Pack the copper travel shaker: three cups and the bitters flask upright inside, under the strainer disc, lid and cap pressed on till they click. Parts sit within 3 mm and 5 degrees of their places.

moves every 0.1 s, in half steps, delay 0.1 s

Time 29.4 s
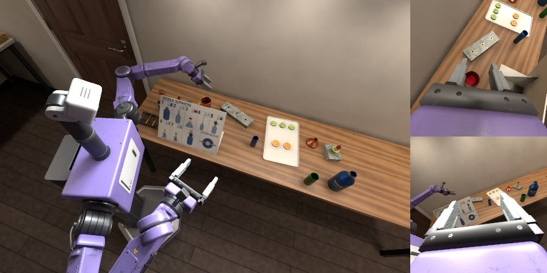C558 R506655313556521580581506442094e427674208 L521736491571570496495499400050e403700470

B549497437
R514506491 L516504492 B555497431
B557496430
L497496497 B554497434
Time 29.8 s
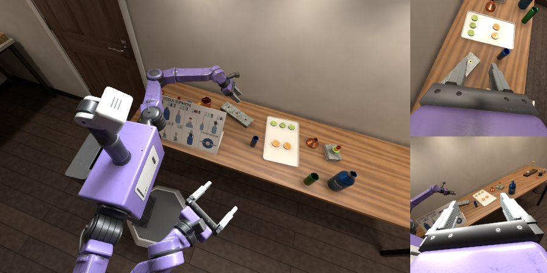C558 R522656292568522570571506430094e424674204 L566737465569571485479499402050e438700466

B546497443
B535498456
B522499472
R491496505 L490496508
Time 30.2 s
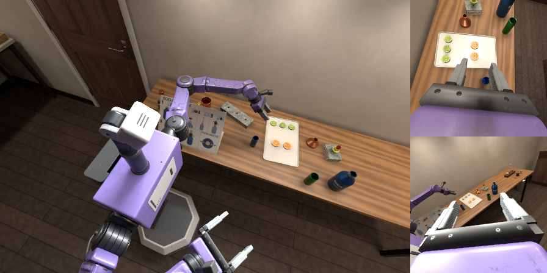C558 R531657269578522558558507419094e419674198 L603737433565571474463500407050e482700453

R491494510 L489496510 B502500504
B501500512
B503500518
B505500525
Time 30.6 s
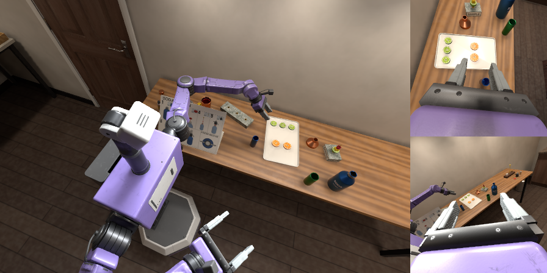C558 R531656273577521560561506421094e424674198 L599736439567570475466500406050e479700454

R509504497 L506502498 B507500531
B509500538
L497500503 B510500545
L496500506 B510500551
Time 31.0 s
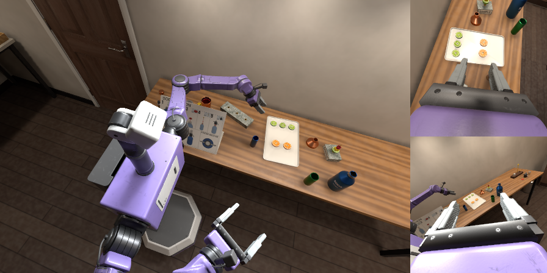C558 R541656282570522568568506427094e441674196 L591736453569571483476500403050e470700457

B511500557
B513500562
L500500500 B514500567
R503500501 L500500500 B515501571
